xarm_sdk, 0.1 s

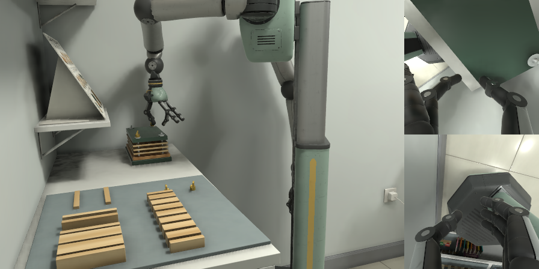R -98 -229 511, 1 0 -100, -71 71 -1, 31, tips 0 -25 145, 23 23 146, 0 24 147, -23 23 146. L 494 -52 986, -1 -1 -100, 98 -21 -1, 29, tips 0 22 144, 23 -102 130, 0 -25 147, -23 -103 129. Base. Camera 32 1357 1236, 19 -96 -21, -98 -18 -3
right.set_servo_cartesian([-98.5, -229.2, 511.3, -179.4, 0.5, -135.1])
right.set_gripper_position(211)
right.move_thumb(0.0, -25.4, 145.0)
right.move_index(23.0, 23.1, 146.2)
right.move_middle(0.0, 23.6, 146.7)
right.move_ring(-23.0, 23.4, 146.3)
left.set_servo_cartesian([493.5, -52.1, 986.3, -179.5, 0.4, 78.0])
left.set_gripper_position(198)
left.move_thumb(0.0, 21.9, 143.8)
left.move_index(23.0, -101.7, 130.1)
left.move_middle(0.0, -25.1, 146.7)
left.move_ring(-23.0, -102.8, 129.0)
base.move(0.0, 0.0, 0.0)

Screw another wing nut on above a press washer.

right.set_servo_cartesian([-98.4, -228.9, 511.4, -179.5, 0.6, -135.1])
right.set_gripper_position(205)
right.move_thumb(0.0, -25.6, 145.4)
right.move_index(23.0, 23.4, 146.8)
right.move_middle(0.0, 23.1, 146.3)
right.move_ring(-23.0, 23.6, 146.3)
left.set_servo_cartesian([491.1, -51.6, 987.4, -179.5, 0.4, 78.1])
left.set_gripper_position(156)
left.move_thumb(0.0, 19.9, 143.8)
left.move_index(23.0, -102.6, 129.2)
left.move_middle(0.0, -17.5, 145.2)
left.move_ring(-23.0, -102.8, 129.2)
base.move(0.0, -0.1, 0.0)
